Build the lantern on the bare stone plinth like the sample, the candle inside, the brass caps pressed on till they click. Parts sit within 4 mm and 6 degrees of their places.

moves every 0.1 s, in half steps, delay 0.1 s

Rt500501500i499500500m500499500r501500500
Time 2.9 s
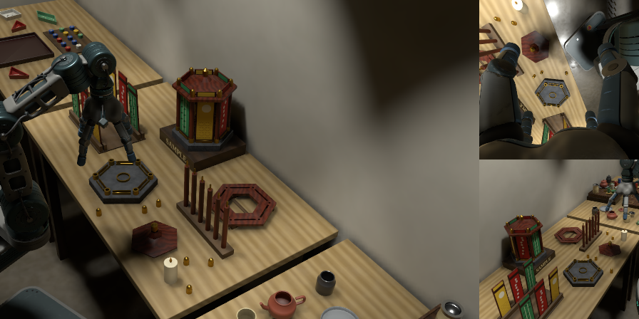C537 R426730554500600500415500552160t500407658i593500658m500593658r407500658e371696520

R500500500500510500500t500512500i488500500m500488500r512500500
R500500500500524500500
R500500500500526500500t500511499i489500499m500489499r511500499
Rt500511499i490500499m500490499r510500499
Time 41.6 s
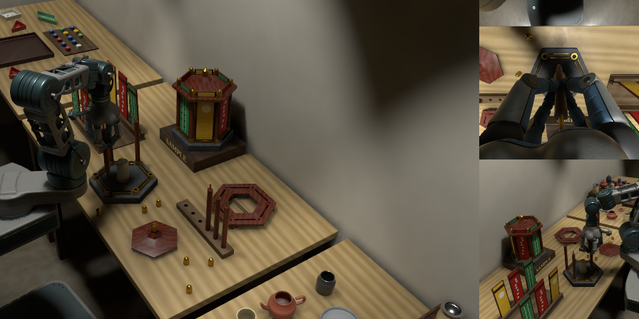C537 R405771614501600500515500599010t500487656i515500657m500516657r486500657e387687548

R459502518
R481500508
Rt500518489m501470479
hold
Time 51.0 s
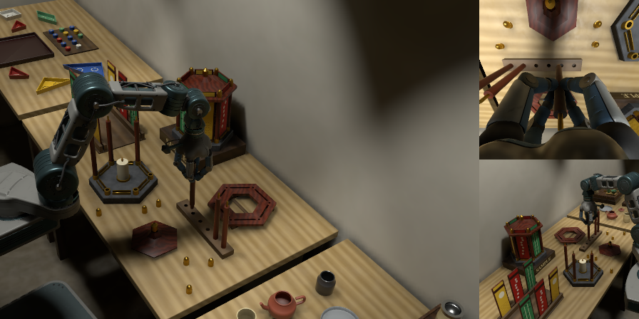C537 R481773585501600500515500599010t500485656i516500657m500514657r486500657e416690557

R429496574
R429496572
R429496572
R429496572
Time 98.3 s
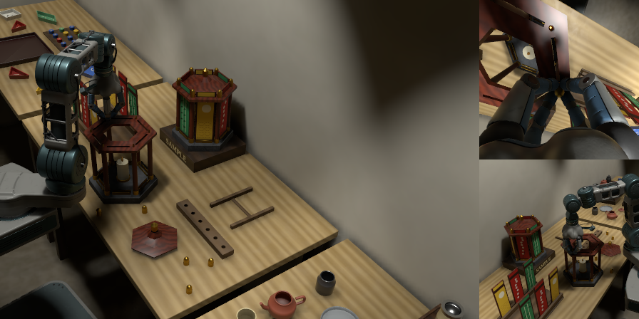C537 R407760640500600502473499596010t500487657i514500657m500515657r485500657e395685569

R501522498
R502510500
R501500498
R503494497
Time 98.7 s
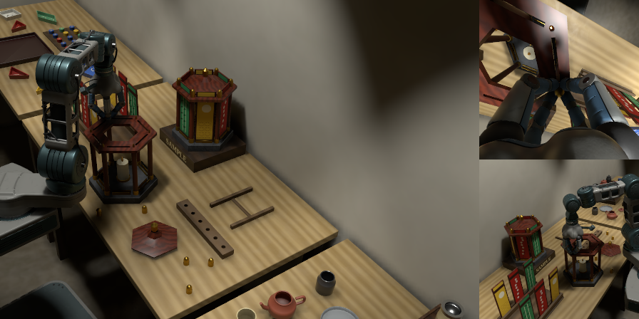C537 R407760640500600500473500596010t500487657i514500657m500515657r485500657e395685569

R501492496
hold
hold
hold
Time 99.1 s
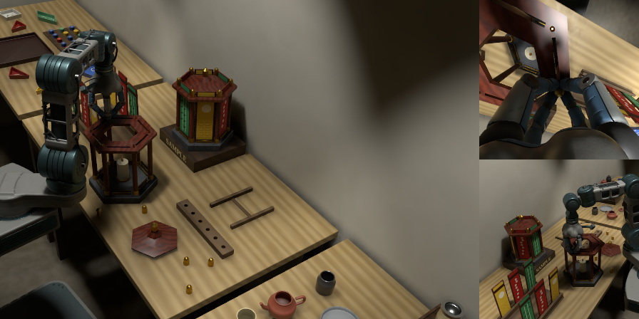C537 R407759639500600500473500596010t500487657i514500657m500515657r485500657e395685568

R499504502
R499508502t500521487i469500478m500468478r531500478
R499504502t500507496i489500494m500488494r511500494
Rt500499500i501500500m500501500r499500500
Rt500497500i503500500m500503500r497500500
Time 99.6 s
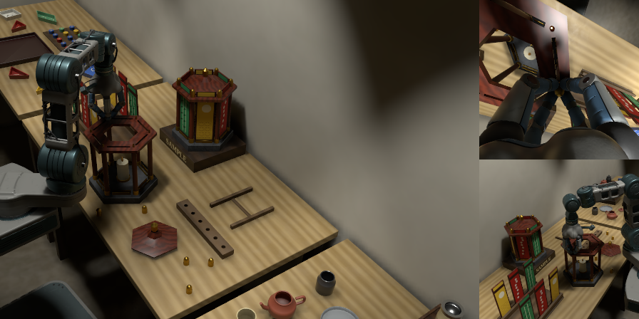C537 R407760640500600500473500596012t500486657i515500657m500516658r485500657e395685569

Rt500496500i505500500m500505500r495500500
Rt500492500i507500500m500507500r493500500
hold
Rt500496500m500503500
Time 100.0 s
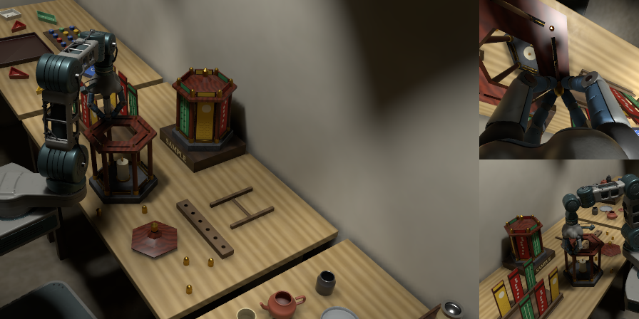C537 R407760640500600500473500596024t500479657i521500657m500522658r479500657e395685569

Rr499500500
hold
hold
R500486500t500497501i503500500m500503500r497500500
R501468498
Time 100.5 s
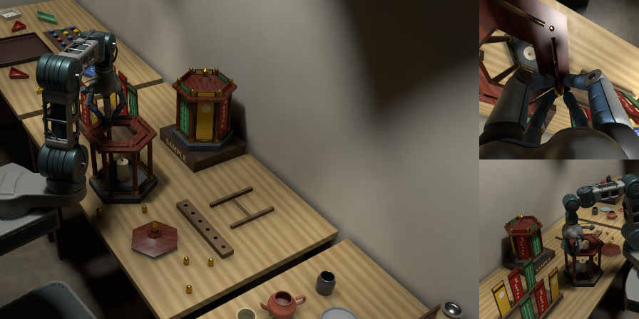C537 R407759640500600500473500596029t500476657i524500658m500524658r476500657e395685569

R506446492
R514434480t500499500
R533446455
R552468430500502500500
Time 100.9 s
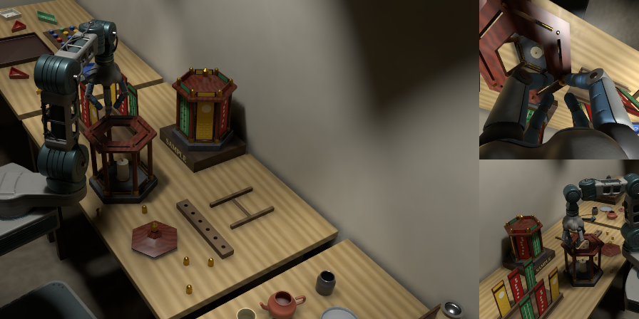C537 R410747635500600500473500596034t500474658i526500658m500527658r474500657e394684564

R564492415500510500500
R566506413500514500500
R566516413498514500500
R564522413498514500500e498500447
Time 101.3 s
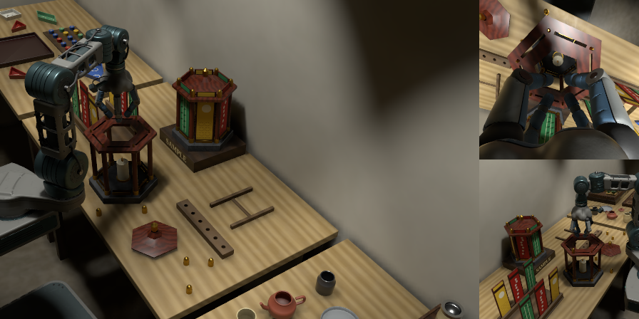C537 R424747617500600500481499598034t500474658i526500658m500527658r473500657e393684551

R564524415500512500500
R564524413500510498500
R564526415500510498500
R563528418498512500500
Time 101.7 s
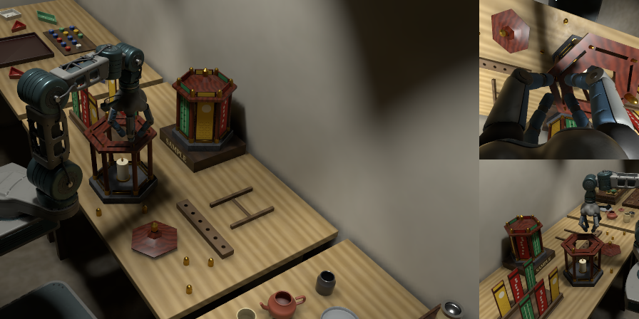C537 R437753598500600500489500599034t500474658i526500658m500527658r473500657e392684542

R564530415498512500500
R564532415500512498500
R562534416500512498500
R561536416500514498500
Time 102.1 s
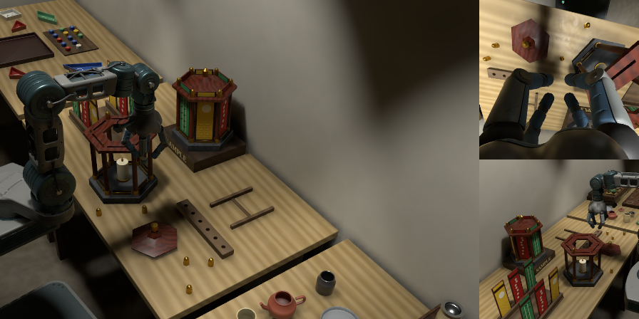C537 R451760580499600500498500600034t500474658i526500658m500527658r473500657e393684539

R561538418500514498500
R561540420500514498500
R561544420500516498500
R560548422500516500500
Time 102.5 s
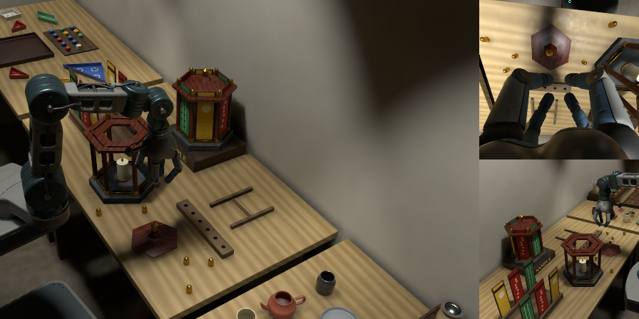C537 R463768562500600500508500600034t500474658i526500658m500527658r473500657e398685537

R558552425500512500500
R558556425498506499500
R555562430
R551568435500502498500e553528479
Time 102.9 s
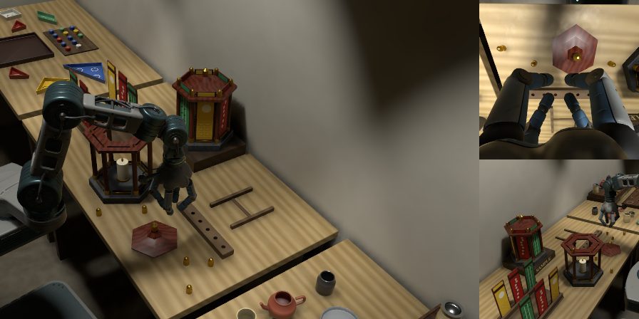C537 R475780546499600500514500599034t500474658i526500658m500527658r473500657e410689535

R546578440e554534477
R541586445
R532590462
R523588476
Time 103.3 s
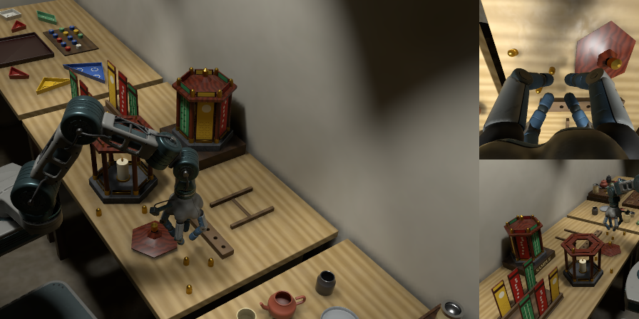C537 R484798534499600500515500599034t500474658i526500658m500527658r473500657e422697530

R511570487
R505546497
R500522502
hold
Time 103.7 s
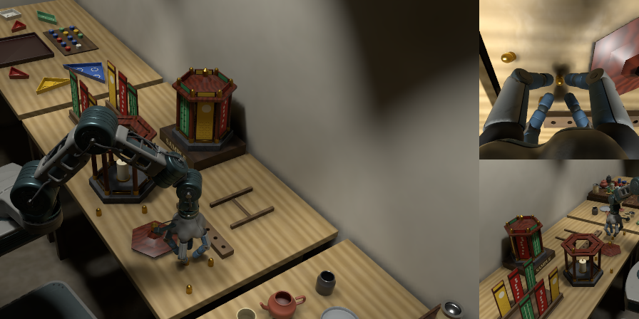C537 R485809532499600500515500599034t500474658i526500658m500527658r473500657e427701530

hold
hold
hold
R500514500
R500530500t500506500i495500500m500494500r505500500
